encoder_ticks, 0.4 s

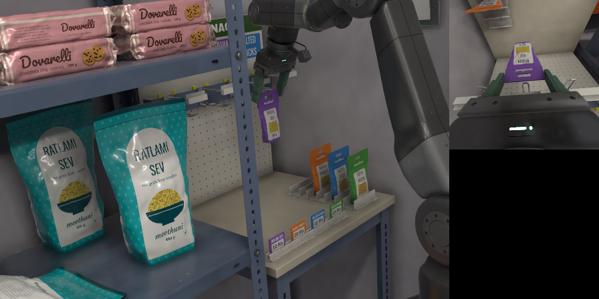R joints -5 32 55 6 72 -16, 693 17 297, 35 13 -93, -35 94 0, 84. Torso joints 332. Base. Camera -539 658 547, 89 -36 -27, -40 -91 -10
1986,2416,2669,2115,2865,1871,84,332,0,0,2048

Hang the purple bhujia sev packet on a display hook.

1983,2424,2655,2116,2870,1874,82,332,0,0,2048
